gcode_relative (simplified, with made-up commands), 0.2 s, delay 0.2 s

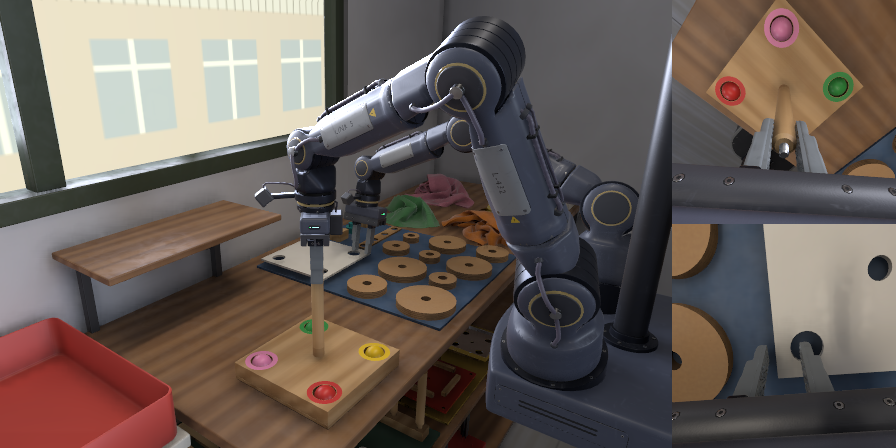R 654 -177 50, 0 17 -98, 100 0 0, 32. L 434 290 209, 0 0 -100, 60 -80 0, 21. Base. Camera -84 923 591, 57 -75 -34, -80 -60 0

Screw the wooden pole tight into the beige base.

T2 G91 G1 X0.0 Y0.0 Z0.0 A0.0 B0.0 C0.0 S34.0
